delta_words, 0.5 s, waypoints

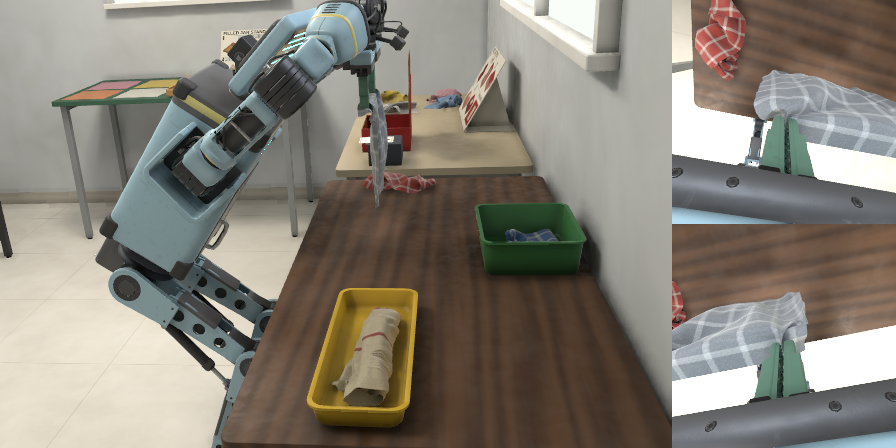R 47 322 1629, 0 100 1, -11 1 -99, 2. L 70 320 1799, 0 100 0, -13 0 -99, 2. Base. Camera 645, -2 35 93, 100 6 0

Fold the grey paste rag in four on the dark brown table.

R left 10 down 27 tipaway 2 open 1 L left 9 down 28 away 1 tipnear 2 ccw 1 open 1
